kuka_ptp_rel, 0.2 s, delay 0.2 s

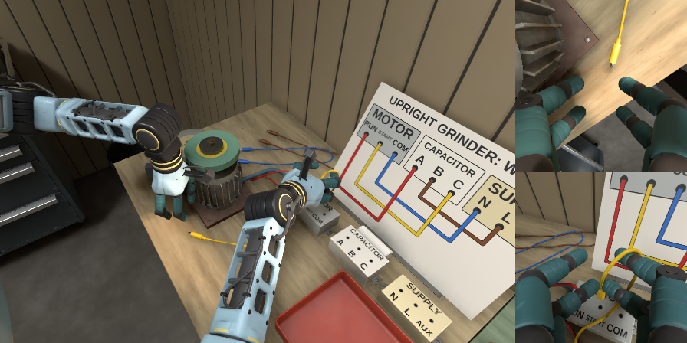R joints 27 6 -37 78 -14 -38 125, 668 -40 930, 89 19 -42, 23 -97 3, 27, tips 19 -21 131, 19 22 131, -19 8 127, -19 -9 127. L joints 43 39 -63 111 55 -97 101, 400 137 886, -2 1 -100, -77 -64 1, 34, tips 19 25 131, 19 -25 131, -19 -25 131, -19 25 131. Torso joints 763. Base. Camera 247 -320 1453, 45 53 -72, 75 -66 -2

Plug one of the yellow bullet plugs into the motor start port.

R: PTP_REL {A1 -0.29, A2 -0.88, A3 0.41, A4 -2.22, A5 -1.54, A6 1.90, A7 0.72}
R: GRIP(26.7)
L: GRIP(35.0)
